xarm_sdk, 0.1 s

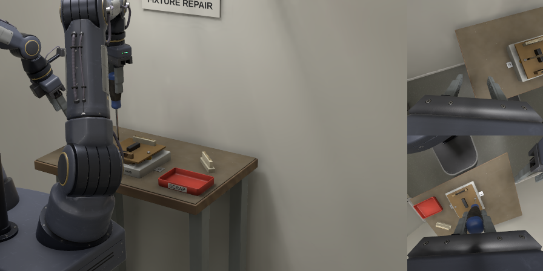R 471 55 217, 0 0 -100, 32 95 0, 29. L 463 244 121, 40 -15 -90, -37 -93 -1, 58. Base. Camera -914 -1062 769, 80 48 -37, 52 -86 0
right.set_servo_cartesian([471.3, 54.5, 216.8, 179.9, -0.1, 161.6])
right.set_gripper_position(224)
left.set_servo_cartesian([462.5, 244.3, 120.6, -179.7, -25.2, -22.0])
left.set_gripper_position(445)
base.move(0.0, 0.0, 0.0)

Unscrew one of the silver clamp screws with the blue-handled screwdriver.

right.set_servo_cartesian([471.5, 56.2, 217.1, 180.0, -0.1, 133.1])
right.set_gripper_position(0)
left.set_servo_cartesian([462.5, 244.5, 120.6, -179.7, -25.2, -22.0])
base.move(-0.1, 0.0, 0.0)
